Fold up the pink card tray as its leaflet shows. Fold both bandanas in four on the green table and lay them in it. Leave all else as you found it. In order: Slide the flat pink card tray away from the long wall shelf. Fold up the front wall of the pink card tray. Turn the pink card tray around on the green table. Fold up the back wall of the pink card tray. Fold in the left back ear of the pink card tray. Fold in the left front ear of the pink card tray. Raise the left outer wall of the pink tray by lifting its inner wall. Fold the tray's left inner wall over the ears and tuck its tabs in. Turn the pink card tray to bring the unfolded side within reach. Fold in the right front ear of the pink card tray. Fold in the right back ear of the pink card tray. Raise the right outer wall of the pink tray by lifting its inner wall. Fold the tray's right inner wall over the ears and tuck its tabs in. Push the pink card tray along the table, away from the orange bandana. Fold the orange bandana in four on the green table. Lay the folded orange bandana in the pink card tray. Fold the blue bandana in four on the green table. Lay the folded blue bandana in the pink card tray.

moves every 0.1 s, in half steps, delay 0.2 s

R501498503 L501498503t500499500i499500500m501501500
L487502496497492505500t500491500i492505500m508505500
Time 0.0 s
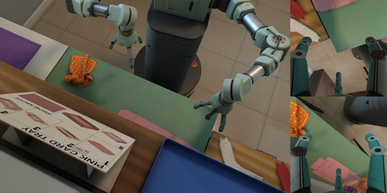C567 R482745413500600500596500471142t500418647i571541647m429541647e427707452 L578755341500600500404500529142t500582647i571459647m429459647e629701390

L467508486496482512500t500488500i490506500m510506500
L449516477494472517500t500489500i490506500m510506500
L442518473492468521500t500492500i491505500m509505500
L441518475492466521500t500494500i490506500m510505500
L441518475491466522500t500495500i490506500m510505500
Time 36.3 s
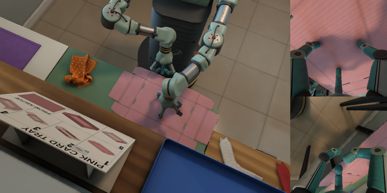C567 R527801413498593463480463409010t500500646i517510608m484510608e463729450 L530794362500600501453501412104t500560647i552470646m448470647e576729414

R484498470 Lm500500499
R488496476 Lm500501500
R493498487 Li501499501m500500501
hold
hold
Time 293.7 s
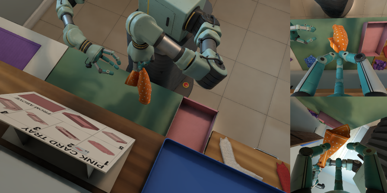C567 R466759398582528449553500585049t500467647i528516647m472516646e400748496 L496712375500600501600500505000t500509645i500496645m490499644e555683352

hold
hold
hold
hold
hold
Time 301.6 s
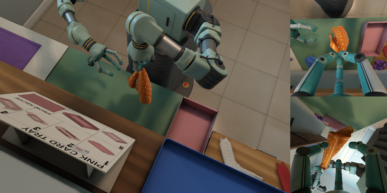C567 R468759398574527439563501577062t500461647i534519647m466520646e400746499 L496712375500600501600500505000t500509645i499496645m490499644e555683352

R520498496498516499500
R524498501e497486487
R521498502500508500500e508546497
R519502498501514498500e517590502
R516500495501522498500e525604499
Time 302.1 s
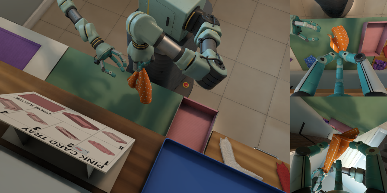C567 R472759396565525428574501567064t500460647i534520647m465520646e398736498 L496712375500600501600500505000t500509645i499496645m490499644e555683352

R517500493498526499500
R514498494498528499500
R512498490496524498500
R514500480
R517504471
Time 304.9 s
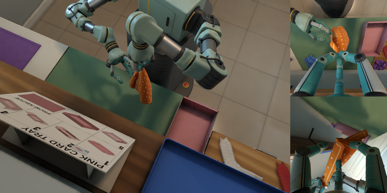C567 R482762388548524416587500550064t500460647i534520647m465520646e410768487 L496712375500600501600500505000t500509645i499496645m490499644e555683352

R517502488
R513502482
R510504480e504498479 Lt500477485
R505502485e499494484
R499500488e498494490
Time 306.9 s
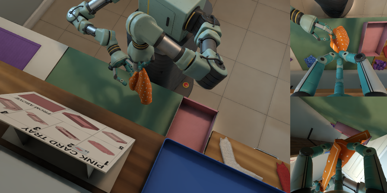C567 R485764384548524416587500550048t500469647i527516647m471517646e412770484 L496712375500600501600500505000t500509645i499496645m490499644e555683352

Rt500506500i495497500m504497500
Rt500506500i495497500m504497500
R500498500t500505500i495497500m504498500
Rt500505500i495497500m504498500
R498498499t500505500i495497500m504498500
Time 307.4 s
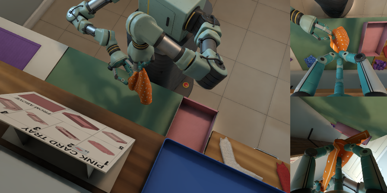C567 R484764384548524416587500550032t500478647i520512647m476513646e411770484 L496712375500600501600500505000t500509645i499496645m490499644e555683352

Rt500505500i495497500m504498500
Rt500505500i495497500m504498500
R499496502t500505500i495497500m504498500
Rt500506499i495497499m504498500
Rt500505499i495497499m504497500
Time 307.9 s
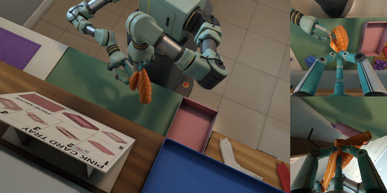C567 R484764384548524416587500550018t500486647i514508647m482511646e411770484 L496712375500600501600500505000t500509645i499496645m490499644e555683352

R502498501t500505500i495497500m504497500
Rt500504500i496497500m504497500
Rt500504500i496497500m504498500
Rt500506500i494496499m505498500
Ri493496499m505497500
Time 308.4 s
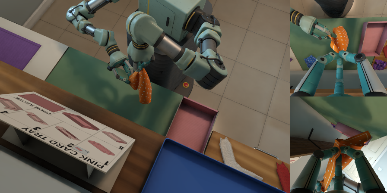C567 R484764384548524416587500550006t500491647i509505648m487507647e411769484 L496712375500600501600500505000t500509645i499496645m490499644e555683352

Rt500502499i497498498m505497499
Rm506496499
Rm506496499
Rm506496499
Rm506496499
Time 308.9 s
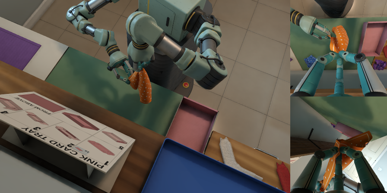C567 R484764384548524416587500550004t500491648i508506649m491506648e411769484 L496712375500600501600500505000t500509645i499496645m490499644e555683352

Rm507495498
Rt500508496i491493495m509494495
Rt500518490i479486486m520487485
Rt500527483i470481474m529482473
Rt500529481i468480471m530480470
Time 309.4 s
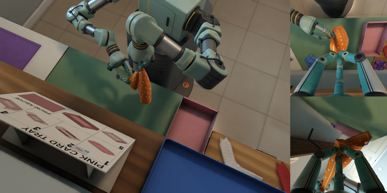C567 R484764384548524416587500550000t500491648i507506648m496504648e411769484 L496712375500600501600500505000t500509645i499496645m490499644e555683352

Rt500528481
hold
L502496501
hold
hold
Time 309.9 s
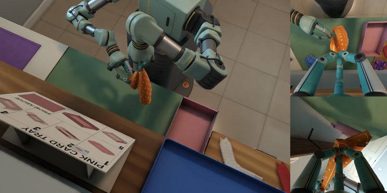C567 R484764384548524416587500550000t500492647i507505647m497504647e411769484 L496713375500600501600500505000t500509645i499496645m490499644e555683352

hold
hold
Rm530481471
hold
hold
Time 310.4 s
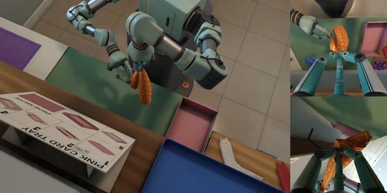C567 R484764384548524416587500550000t500492647i507505647m497504647e411769484 L496712375500600501600500505000t500509645i499496645m490499644e555683352

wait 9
R498490504503498504500 L504498502
R495484506505496507500 L505498503
R491482509509496509500 L507498504
R489484513510494512500 L509500504
R487484513512494513500 L510500503
R484484514513492513500 L512502504
R484482514515492514500 L513502502
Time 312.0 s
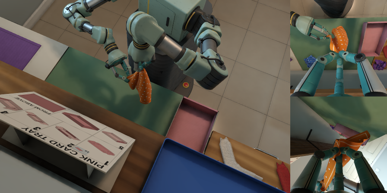C567 R482762385549530418585502552000t500492647i507505647m497504647e408762483 L497713375500600501600500505000t500509645i499496645m490499644e556683352

R483482516516492517500m529481472e475420496 L513504502
R483478516516492517500e477416497 L513504502
R483478516516492517500 L513504504
R483478516518490518500 L513506504
R483478516519490521500 L513506504
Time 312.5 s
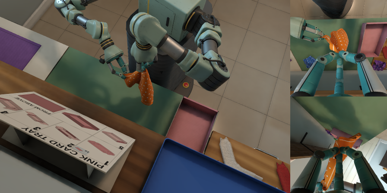C567 R478759388549545425582506557000t500492647i507505647m497504647e402746482 L499714375500600501600500505000t500509645i499496645m490499644e558684351

R483474516521490521500 L514508503
R484472514521490521500 L514508503
R486472515521490521500 L516510504
R488472514521488521500 L516510504
R488472514521488521500 L516512504
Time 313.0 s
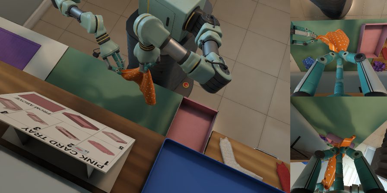C567 R473754392546562437576509564000t500493647i507504647m497503646e400728480 L502716375500600501600500505000t500509645i499496645m490499644e560686350

R488470514521488521500 L516512504
R488470514522490522500 L516512504
R490468511522490522500m526481474 L516512504
R492468512522488522500 L514514503
R495470511521488521500 L514514503
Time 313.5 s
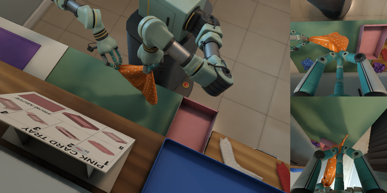C567 R470749395539579452568510573000t500493647i508503648m499504645e402713476 L505719376500600501600500505000t500509645i499496645m490499644e562689348

R496468512521490521500 L514514503
R497470510521490521500 L515514505
R498470508519490521500 L515514505
R499470506519490521500 L515514505
R501472507519490521500 L514514503
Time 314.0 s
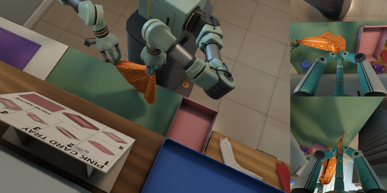C567 R468743398528591470560508580000t500493647i509503648m500504645e408698469 L508723376500600501600500505000t500509645i499496645m490499644e565693346

R502472505518490518500 L512514504
R503474504516490517500 L512514504
R504474504516492517500 L512512504
R504476504516492517500m526482475 L512512504
R504478504514494516500 L510510503
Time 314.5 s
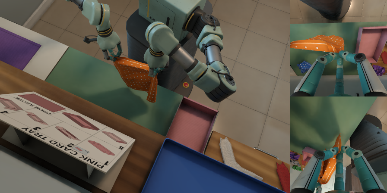C567 R467737399515598485552505585000t500493647i509502648m500504645e416686463 L511726376500600501600500505000t500509645i499496645m490499644e567696345

R505480503513494513500 L509510504
R505480503512494513500 L507508504
R504482504511494510500 L507508504
R504484504507496508500 L507506504
R503490504504498504500
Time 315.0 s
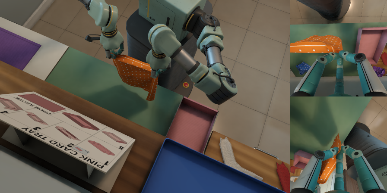C567 R468732400504600497547501588000t500493647i509502648m500504645e424678458 L513729377500600501600500505000t500509645i499496645m490499644e568699344

hold
hold
hold
hold
hold
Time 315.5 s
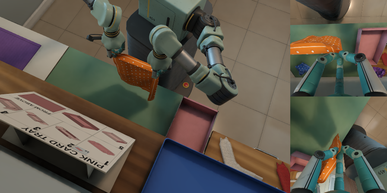C567 R469730400501600500545500589000t500493647i509502648m500503645e427675457 L514731377500600501600500505000t500509645i499496645m490499644e569700344

hold
hold
L498498504
R496498507 L496498504 B500500502
R493498510499502502500 L491498504500502500500 B500500505
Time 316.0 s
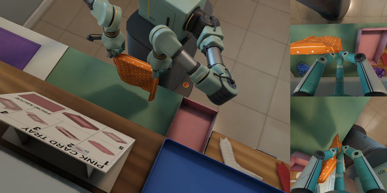C567 R469731400501600500545500589000t500493647i509502648m500503645e427675457 L514730377500600501600500505000t500509645i499496645m490499644e569700344

R489498513499504502500 L487498507500504500500 B500500509
R487498516 L483498507498506499500 B500500512
R484498519500506500500 L480498508498508499500 B500500514
R480498521500508500500 L475498510500508500500 B500500516
R478498522500510500500 L472498511500508500500 B500500518
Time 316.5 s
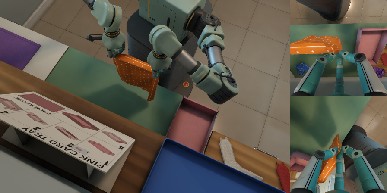C567 R469731400500600500544500590000t500493647i509502648m500503645e426675456 L514731377500600501600500506000t500509645i499496645m490499644e570699345

R476498526502510501500 L470498512500508500500 B500500520
R475498528502510501500 L468496511500510500500 B500500522
R474498529500510500500 L465496512500512500500 B500500522
R474498529500510500500 L465498512499512502500 B500500522
R472498529500510500500 L464498513499510502500 B500500523
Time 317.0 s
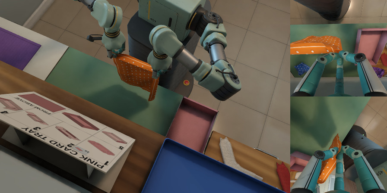C567 R469731400500600500545500589000t500493647i509502648m500503645e424675453 L515731377500600501600500506000t500509645i499496645m490499644e572698348

R473498527500510500500 L465498512500510500500 B500500523
R475498528500510500500 L468498511500510500500 B500500521
R476496526500510500500 L470498510498510499500 B500500519
R479496525500510500500 L472498511500508500500 B500500518
R480498521502508501500 L475496510500508500500 B500500516
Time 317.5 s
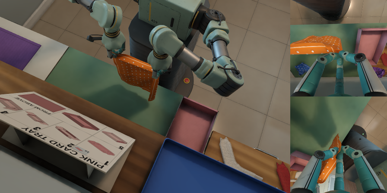C567 R469731400500600500545500590000t500493647i509502648m500503645e420676450 L515731377500600501600500505000t500509645i499496645m490499644e574697352

R485498517502506501500 L479498507500506500500 B500500514
R488498514 L484498505500506500500 B500500511
R492498512499504502500 L488498505 B500500508
R494498508 L493498505 B500500504
R497498505
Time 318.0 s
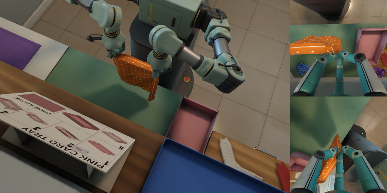C567 R469731400500600500544499590000t500493647i509502648m500503645e418676448 L514731377500600501600500505000t500509645i499496645m490499644e576696354

hold
hold
hold
hold
hold
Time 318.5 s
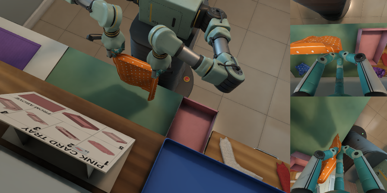C567 R469731400500600500545500589000t500493647i509502648m500503645e418676448 L514731377500600501600500505000t500509645i499496645m490499644e575696355

R508498511500498500500 L511498514
R514498521500496500500 L520498528497502501500
R521498533500496500500 L526498538497506501500
R525498539 L527498540498510499500
R526498542 L528498543500514500500
R528500543 L529500544500514500500
R529500546 L530500547500514500500
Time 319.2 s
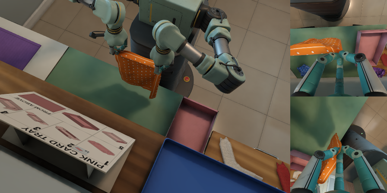C567 R472731405500600500543500590000t500493647i509502648m500504645e418676449 L518731382500600500600500502000t500509645i499496645m490499644e576697354

R531500549 L533502550501514498500
R532502552 L534502553501514498500
R532504552 L534504553501514498500
R531508549 L531508549500514500500
R529514546 L529514544500514500500
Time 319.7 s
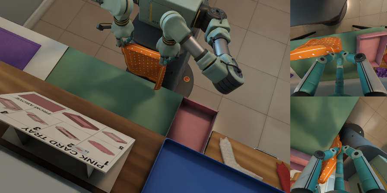C567 R479731416500600500543500590000t500493647i509502648m500504645e418675450 L525731394500600500599500490000t500509645i499496645m490499644e575699354

R525528539 L524528537500514500500
R521540530 L521540530501514498500
R513550520 L513550520501514498500
R507552508 L507552508501512498500
R504554502 L504552502500512500500
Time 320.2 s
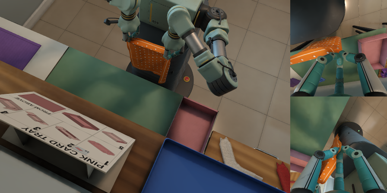C567 R484736424500600500543500590000t500493647i509502648m500504645e418677447 L530736402500600500598500480000t500509645i499496645m490499644e571703353

R502552501 L504550502500512500500
R500548500 L502546501
R500544500 L500544500500504500500
R498540499 L499540497
R498536499 L499536497
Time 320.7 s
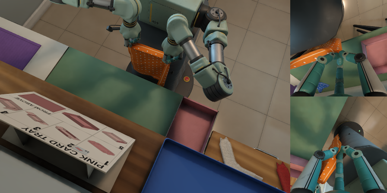C567 R485749425500600500543500590000t500493647i509502648m500504645e418683442 L531749403500600500596500471000t500509645i499496645m490499644e570712351

R498522499 L501522498
hold
hold
R501498503
hold
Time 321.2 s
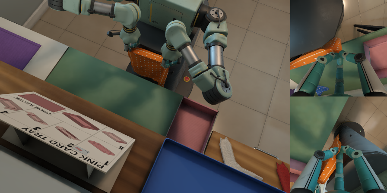C567 R484756424500600500543500590000t500493647i509502648m500504645e417688439 L530756402500600500596500471000t500509645i499496645m490499644e571718351

hold
hold
hold
hold
hold
